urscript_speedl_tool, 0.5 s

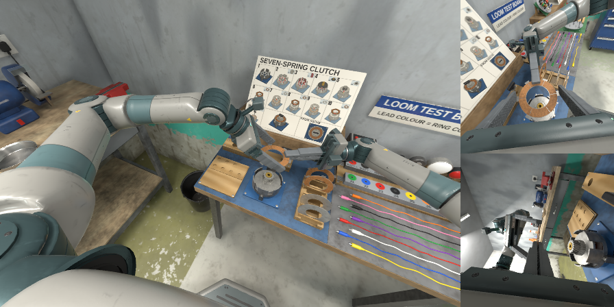R 190 440 396, -100 0 -8, 0 100 0, 2. L 143 428 392, 70 71 5, 8 0 -100, 111. Base. Camera 634, 0 74 68, 100 0 0

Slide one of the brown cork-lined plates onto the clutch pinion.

speedl(in_tool([0.000, 0.002, -0.008, 0.00, -0.01, 0.00]), a=5) # right
rq_move(218) # right
speedl(in_tool([0.000, -0.001, 0.000, 0.00, 0.00, 0.00]), a=5) # left
rq_move(51) # left
set_base([0.000, 0.000, 0.000])
